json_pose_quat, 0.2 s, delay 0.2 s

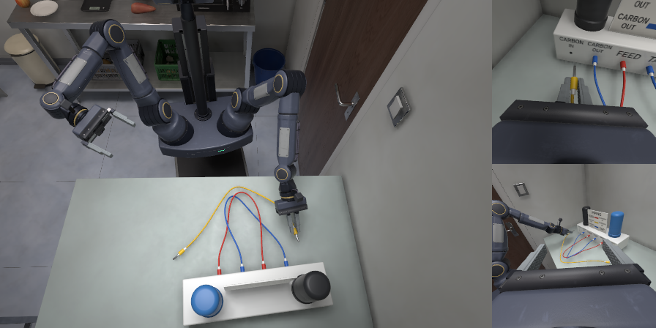R 344 -265 389, 57 80 -18, 80 -59 -8, 110. L 653 274 91, 83 4 -56, 5 -100 0, 13. Base. Camera 881 0 1130, -45 12 -88, 19 98 4
{"right": {"position": [0.344, -0.265, 0.389], "rotation": [0.315, -0.698, -0.322, -0.557], "gripper": 0.110}, "left": {"position": [0.653, 0.274, 0.091], "rotation": [0.012, -0.884, -0.022, -0.468], "gripper": 0.013}, "base": [0.000, 0.000, 0.000]}

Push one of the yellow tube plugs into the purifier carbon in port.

{"left": {"position": [0.693, 0.300, 0.055], "rotation": [-0.015, -0.904, 0.032, -0.427], "gripper": 0.000}}
